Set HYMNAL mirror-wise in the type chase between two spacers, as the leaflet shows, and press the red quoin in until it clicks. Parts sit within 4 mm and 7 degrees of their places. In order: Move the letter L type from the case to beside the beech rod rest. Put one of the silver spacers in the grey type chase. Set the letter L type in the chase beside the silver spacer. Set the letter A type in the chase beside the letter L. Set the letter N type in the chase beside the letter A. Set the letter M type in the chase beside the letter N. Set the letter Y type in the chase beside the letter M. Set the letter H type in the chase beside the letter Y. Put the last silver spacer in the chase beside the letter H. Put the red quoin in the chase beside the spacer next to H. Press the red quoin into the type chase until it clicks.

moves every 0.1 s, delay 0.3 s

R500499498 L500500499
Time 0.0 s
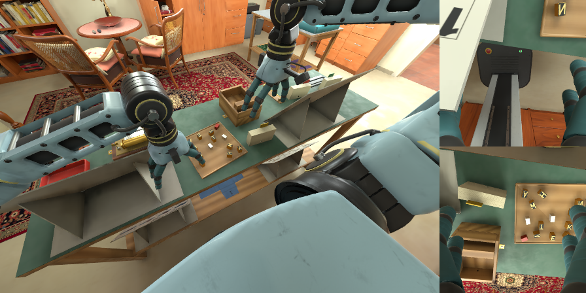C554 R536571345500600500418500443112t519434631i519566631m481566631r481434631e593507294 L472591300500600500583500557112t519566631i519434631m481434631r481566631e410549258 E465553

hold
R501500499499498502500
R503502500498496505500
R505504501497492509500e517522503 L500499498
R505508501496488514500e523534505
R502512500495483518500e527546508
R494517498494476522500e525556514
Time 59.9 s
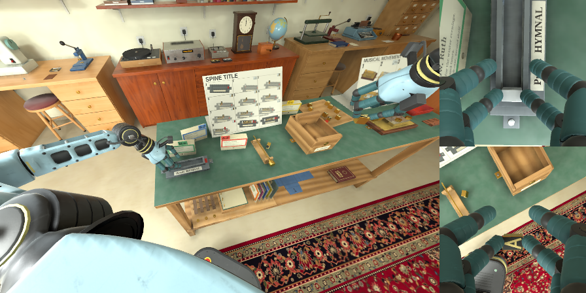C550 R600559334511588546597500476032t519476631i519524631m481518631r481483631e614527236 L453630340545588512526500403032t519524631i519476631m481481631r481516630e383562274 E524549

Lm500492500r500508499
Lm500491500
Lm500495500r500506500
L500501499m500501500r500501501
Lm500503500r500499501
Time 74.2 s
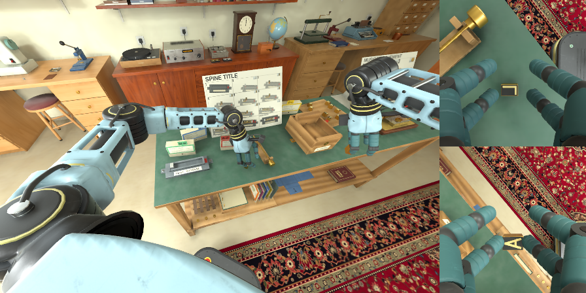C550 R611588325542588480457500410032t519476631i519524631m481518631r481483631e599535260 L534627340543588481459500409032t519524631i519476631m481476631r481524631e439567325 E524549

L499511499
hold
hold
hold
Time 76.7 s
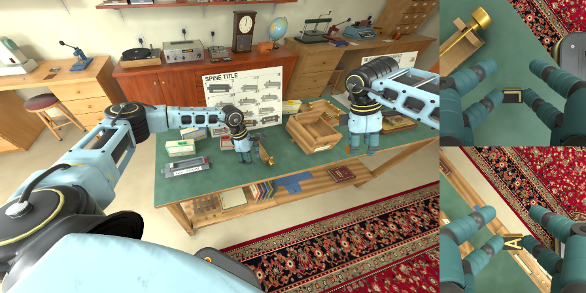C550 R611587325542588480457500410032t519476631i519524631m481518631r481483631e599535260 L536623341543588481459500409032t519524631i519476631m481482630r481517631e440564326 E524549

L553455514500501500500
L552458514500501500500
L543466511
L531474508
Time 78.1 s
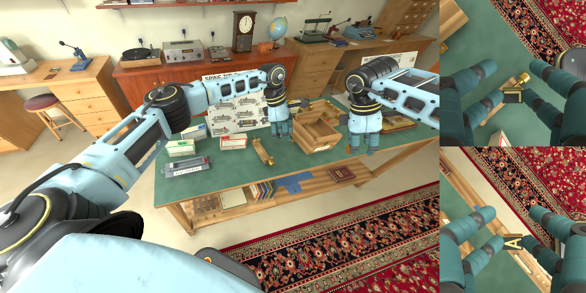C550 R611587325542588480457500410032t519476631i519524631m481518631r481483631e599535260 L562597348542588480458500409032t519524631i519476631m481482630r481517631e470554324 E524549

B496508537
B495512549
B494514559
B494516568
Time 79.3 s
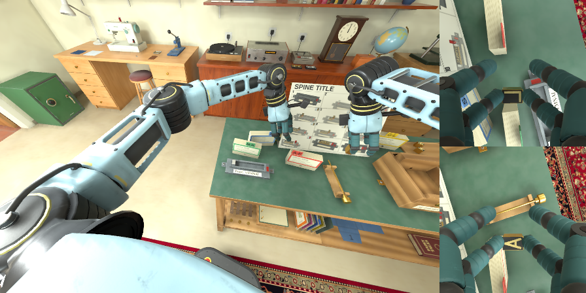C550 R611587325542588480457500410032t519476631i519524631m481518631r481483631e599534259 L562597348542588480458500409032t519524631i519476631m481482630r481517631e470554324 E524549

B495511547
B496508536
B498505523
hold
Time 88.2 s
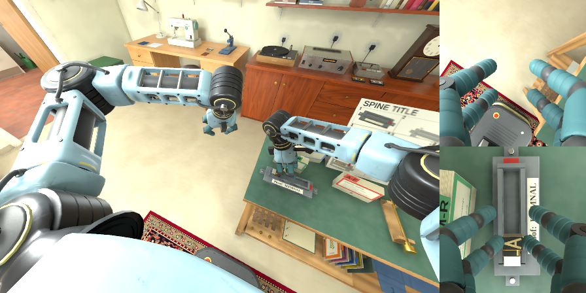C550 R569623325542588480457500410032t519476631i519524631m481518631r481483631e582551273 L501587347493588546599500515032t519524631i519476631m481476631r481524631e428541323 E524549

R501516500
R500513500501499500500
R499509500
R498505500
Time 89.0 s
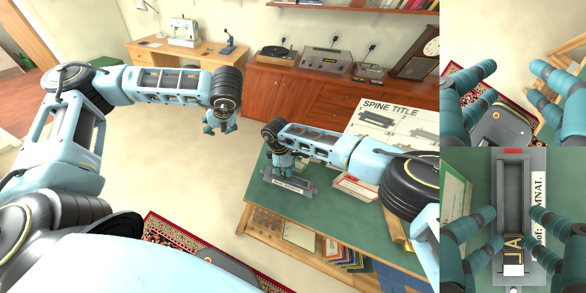C550 R569630326543588480458500409032t519476631i519524631m481518631r481483631e581555274 L501587347493588546599500515032t519524631i519476631m481476631r481524631e428541323 E524549

Rm500507500r500493500
Rm500509500r500491500
Rm500508499r500492499
Rr500494500
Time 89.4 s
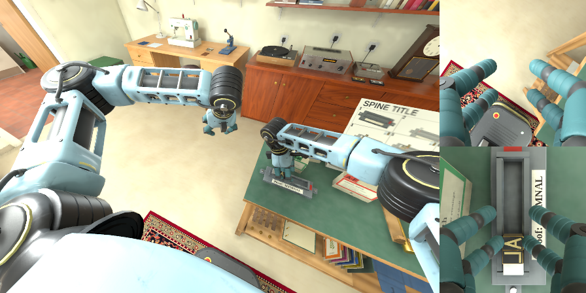C550 R569630326543588481458500409032t519476631i519524631m481518631r481482631e581555274 L501587347493588546599500515032t519524631i519476631m481476631r481524631e428541323 E524549

Rm500499500r500501500
hold
Rm500497501
Rr500502500
hold
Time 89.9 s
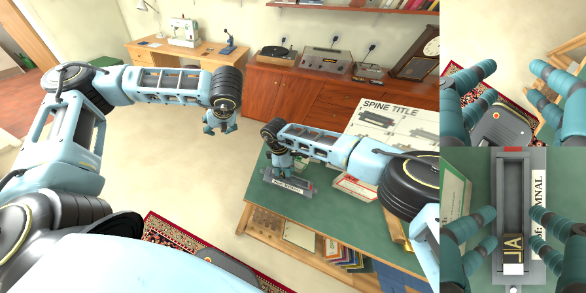C550 R569630326543588481458500409032t519476631i519524631m481525630r481475631e581555274 L501587347493588546599500515032t519524631i519476631m481476631r481524631e428541323 E524549

hold
R500493498m500501500r500499500
R501485496500501500500
R503471486500503500500
R505462472499506500500
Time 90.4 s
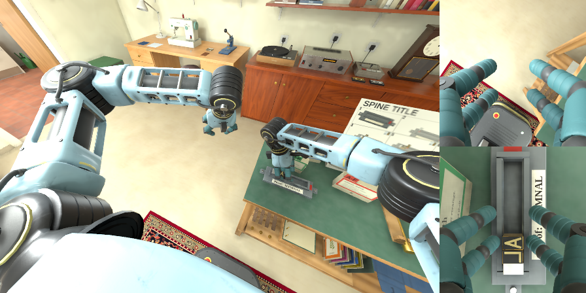C550 R569630326543588481458500409032t519476631i519524631m481523631r481477631e581555274 L501587347493588546599500515032t519524631i519476631m481476631r481524631e428541323 E524549

R508457451499511500500
R511457433499515500500
R513459420499518500500
R514460414499519500500e548463452
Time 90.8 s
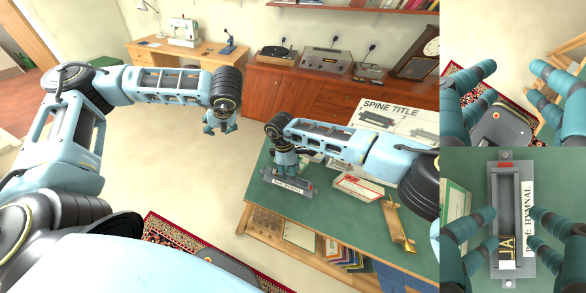C550 R570619319541588479454501411032t519476631i519524631m481524631r481476631e588548270 L501587347493588546599500515032t519524631i519476631m481476631r481524631e428541323 E524549

R513462413498519500500e542462448
R512464417498518500500e535467447
R509471432497515500500
R507479450497512500500
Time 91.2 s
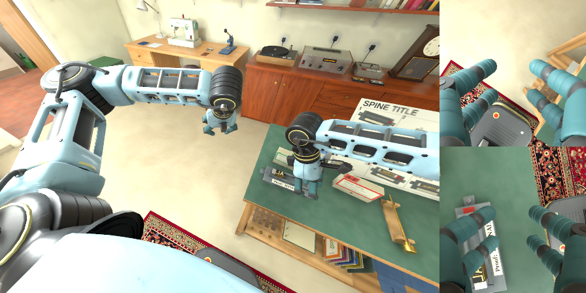C550 R573606293537589473438502422032t519476631i519524631m481524631r481476631e604536256 L501587347493588546599500515032t519524631i519476631m481476631r481524631e428541323 E524549

R504488470
hold
R500499494
hold
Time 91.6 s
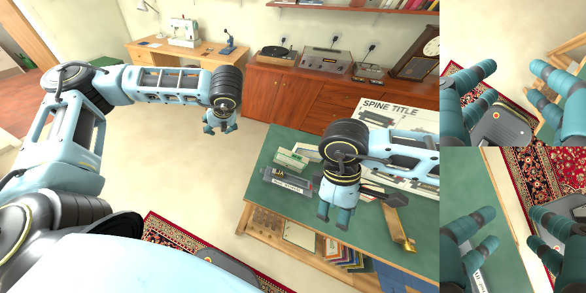C550 R576597275532589467428501431032t519476631i519524631m481524631r481476631e612531243 L501587347493588546599500515032t519524631i519476631m481476631r481524631e428541324 E524549

hold
hold
B500499501
B498495503
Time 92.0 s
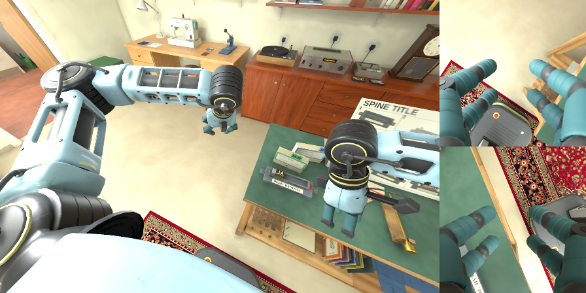C550 R576597274532588465427500432032t519476631i519524631m481524631r481476631e613531242 L501587347493588546599500515032t519524631i519476631m481476631r481524631e428541323 E524549

B496490505
R501501498 B494484508
B493478511
B491472514
B489467517
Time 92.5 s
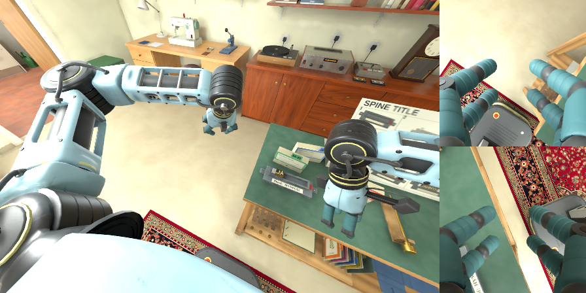C550 R576597274532588465427500432032t519476631i519524631m481524631r481476631e614531241 L501587347493588546599500515032t519524631i519476631m481476631r481524631e429541322 E525549

B487463520
B486458522
B484453524
B483448526
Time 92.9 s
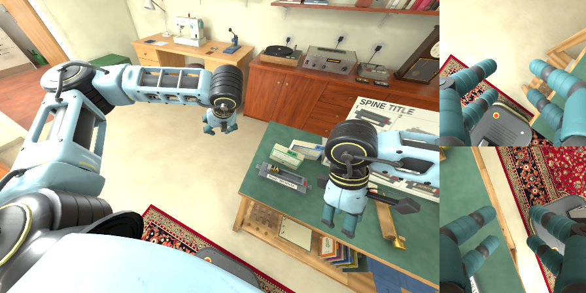C550 R576597274532588465427500432032t519476631i519524631m481524631r481476631e614531241 L501587347493588546599500515032t519524631i519476631m481476631r481524631e429541321 E524549

B482444529
B481441531
B480438533
B479435534
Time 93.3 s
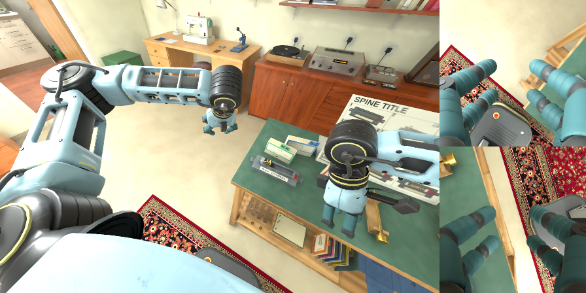C550 R576597274532588465427500432032t519476631i519524631m481524631r481476631e615531241 L501587347493588546599500515032t519524631i519476631m481476631r481524631e430541320 E524549

B478432535
B477429536
B477428537
B476427538
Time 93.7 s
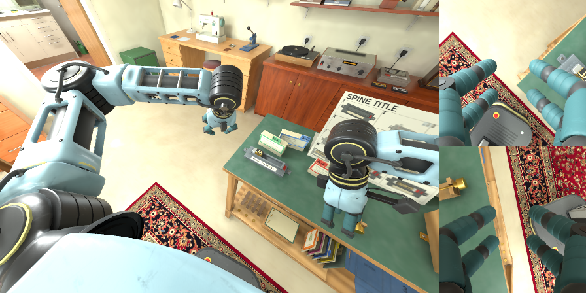C550 R576597274532588465427500432032t519476631i519524631m481524631r481476631e615531241 L501587347493588546599500515032t519524631i519476631m481476631r481524631e430541320 E524549

B476426538
B476425539
B477425539
B477426538
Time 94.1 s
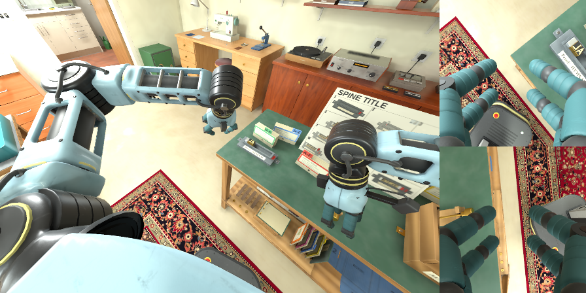C550 R576597274532588465427500432032t519476631i519524631m481524631r481476631e615531241 L501587347493588546599500515032t519524631i519476631m481476631r481524631e430541320 E524549

B477427537
B477428537
B477430536
B478432535
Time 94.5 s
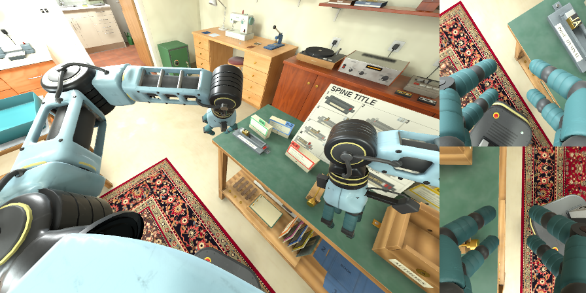C550 R576597274532588465427500432032t519476631i519524631m481524631r481476631e615531241 L501587347493588546599500515032t519524631i519476631m481476631r481524631e430541320 E524549

B479435534
B480438533
B481441530
B482445528
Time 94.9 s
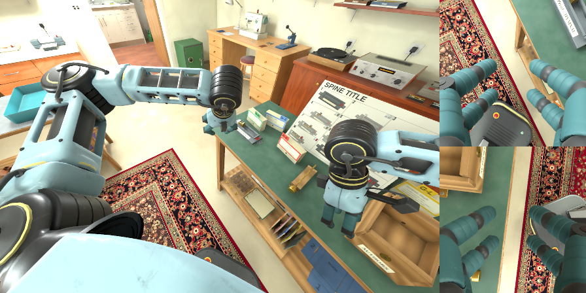C550 R576597274532588465427500432032t519476631i519524631m481524631r481476631e615531242 L501587347493588546599500515032t519524631i519476631m481476631r481524631e430541321 E524549

B483449526
B484454524
B486458522
B488463519
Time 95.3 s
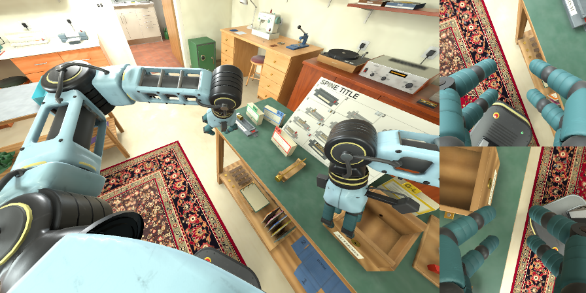C550 R576597274532588465427500432032t519476631i519524631m481524631r481476631e614531242 L501587347493588546599500515032t519524631i519476631m481476631r481524631e429541321 E524549

B489468516
B491474514
B493479511
B495485508
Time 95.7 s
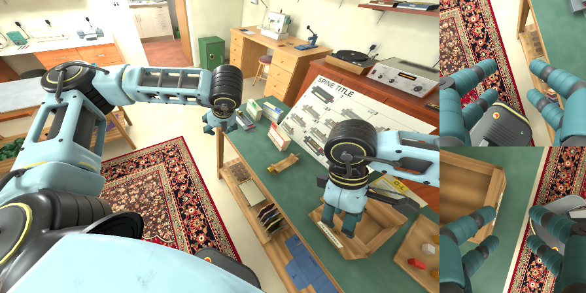C550 R576597274532588465427500432032t519476631i519524631m481524631r481476631e613531242 L501587347493588547599500515032t519524631i519476631m481476631r481524631e429541322 E524549

B496490505
hold
hold
hold
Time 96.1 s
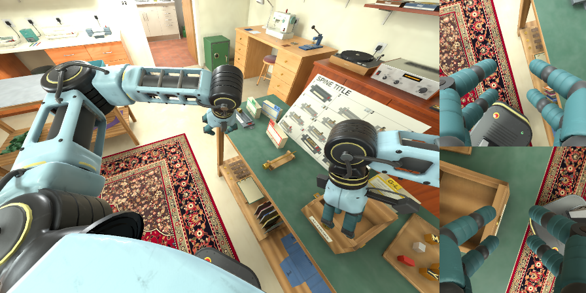C550 R576597274532588465427500432032t519476631i519524631m481524631r481476631e613531241 L501587347493588546599500515032t519524631i519476631m481476631r481524631e428541322 E524549

hold
hold
hold
hold
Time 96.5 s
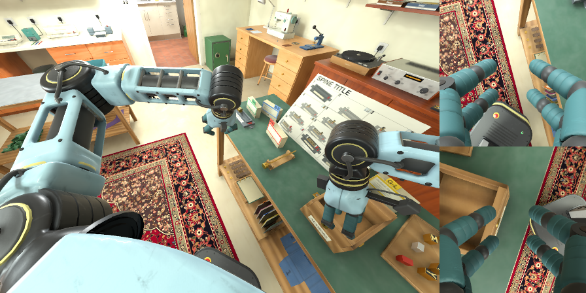C550 R576597273532588465427500432032t519476631i519524631m481524631r481476631e613531241 L501587346493588546599500515032t519524631i519476631m481476631r481524631e429541323 E524549

hold
hold
E492498
E470494
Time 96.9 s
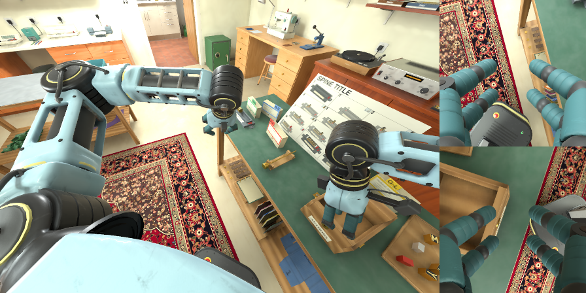C550 R576597273532588465427500432032t519476631i519524631m481524631r481476631e613531241 L501587346493588546599500515032t519524631i519476631m481476631r481524631e429541322 E524549

E437489
E403483
E376479
E363476
E365477
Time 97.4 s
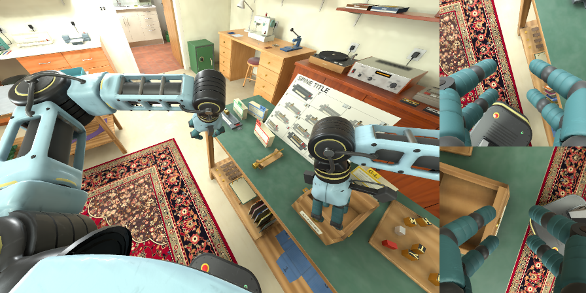C548 R566597287538588472441500419032t519476631i519524631m481524631r481476631e609532262 L478587344484588544594500534032t519524631i519476631m481476631r481524631e412542306 E513547

E383480
E414485
hold
hold
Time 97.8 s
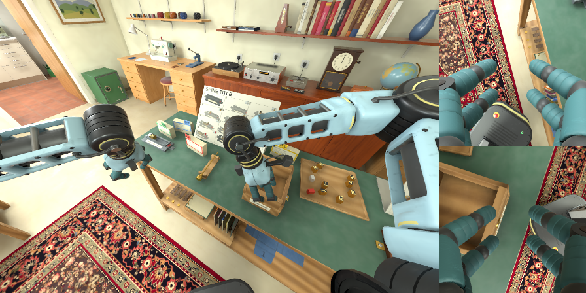C542 R527599312547588496493500400032t519476631i519524631m481524631r481476631e576533313 L422589313463588529562500579032t519524631i519476631m481476631r481524631e385544247 E481542

hold
hold
hold
hold
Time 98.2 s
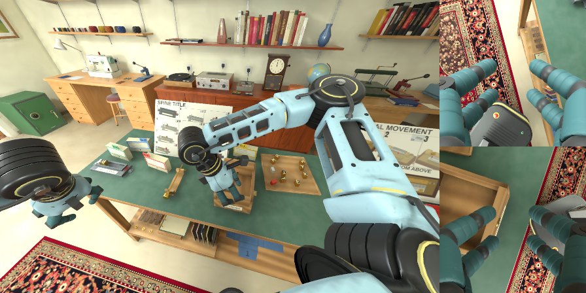C541 R512600315547588504510500400032t519476631i519524631m481524631r481476631e560534325 L409590298459588522548500588032t519524631i519476631m481476631r481524631e384544227 E472540

hold
R509500505
R519498512
R536496524
R551494534
R563495542
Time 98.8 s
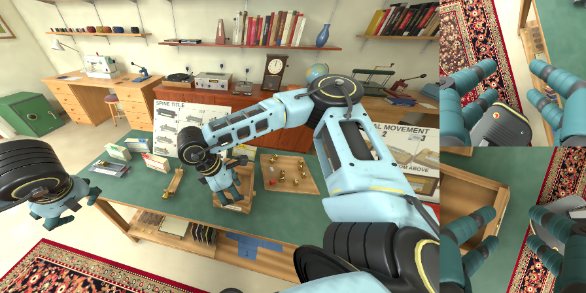C540 R514600316547588505510500401032t519476631i519524631m481524631r481476631e563534324 L408590298459588522547500588032t519524631i519476631m481476631r481524631e384544226 E471540

R570498546
R572504548
R573511548501501499500e552523472
R573517548
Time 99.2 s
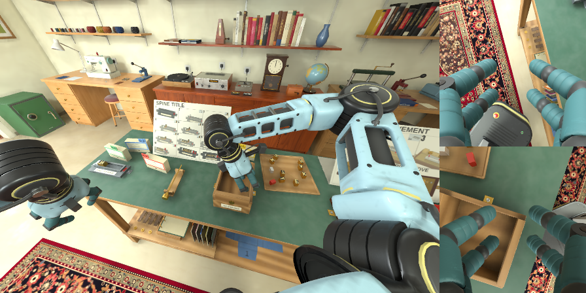C540 R531598328546589504510499401032t519476631i519524631m481524631r481476631e582539319 L408590298459588522548500588032t519524631i519476631m481476631r481524631e384544226 E471540

R572521548
R572523548
R573524548
R573524548
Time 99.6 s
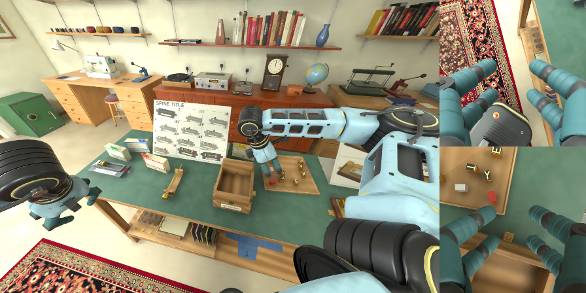C540 R554602344546589503509499400032t519476631i519524631m481524631r481476631e598548310 L408590298459588522548500588032t519524631i519476631m481476631r481524631e384544226 E471540

R573524548501500499500
R573524548
R573524548
R573524548
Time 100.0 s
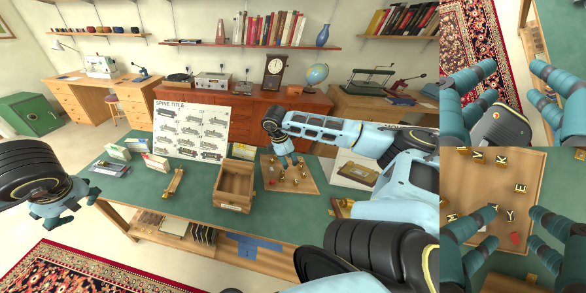C540 R576609359546589503508499400032t519476631i519524631m481524631r481476631e605554303 L408590298459588522548500588032t519524631i519476631m481476631r481524631e384544226 E471540

R571524547
R563526542
R552527535
R536525524
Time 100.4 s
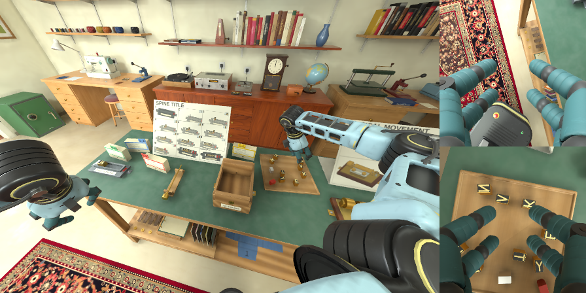C541 R599617375546589502508498400032t519476631i519524631m481524631r481476631e604555304 L408590298459588522548500588032t519524631i519476631m481476631r481524631e384544226 E471540

R521521514
R510514506
R504508502502500500500
hold
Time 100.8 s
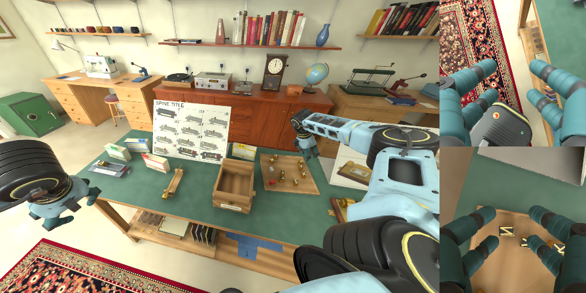C541 R612625383547588502508498400032t519476631i519524631m481524631r481476631e600555309 L408590298459588522548500588032t519524631i519476631m481476631r481524631e384544226 E471540

hold
R501502500
hold
R501504500
